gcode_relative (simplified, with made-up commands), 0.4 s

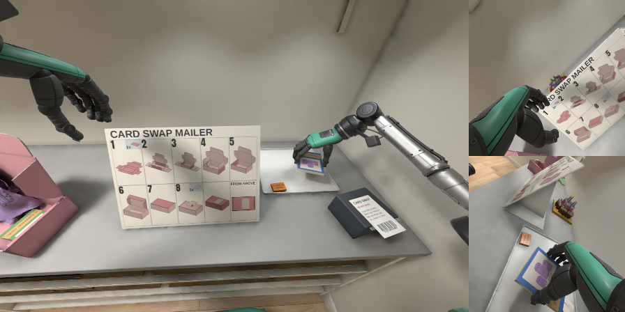R 544 -340 93, 1 -1 -100, 30 95 -1, 83, tips 16 -1 126, 20 97 126, 4 96 125, -13 94 122, -27 91 109. L 442 235 335, 0 1 -100, -98 20 0, 51, tips 15 -14 124, 21 -80 125, 4 -81 125, -13 -81 122, -28 -83 109. Base. Head -6 33. Camera 150 -9 490, 75 -8 -66, -10 -99 1

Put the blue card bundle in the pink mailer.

T1 G91 G1 X6.8 Y33.4 Z13.5 A0.6 B-0.1 C-16.3 S68.0
T1 M100 (thumb) -1.4 -0.1 -0.1
T1 M100 (middle) 0.6 0.3 0.9
T2 G91 G1 X0.0 Y0.0 Z0.0 A0.0 B0.0 C0.0 S51.8
